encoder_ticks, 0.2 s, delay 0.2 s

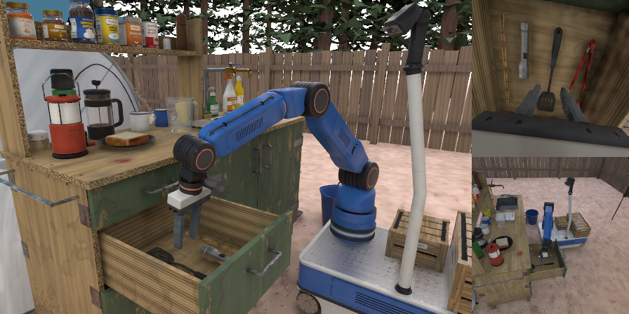R joints -76 45 63 -10 70 79, 542 816 115, 17 -1 -98, -1 100 -1, 52. Camera -41 1417 600, 54 -80 -27, -83 -56 1
1185,2563,2766,1929,2845,2944,52

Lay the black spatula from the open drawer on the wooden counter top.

1185,2570,2764,1928,2837,2945,52
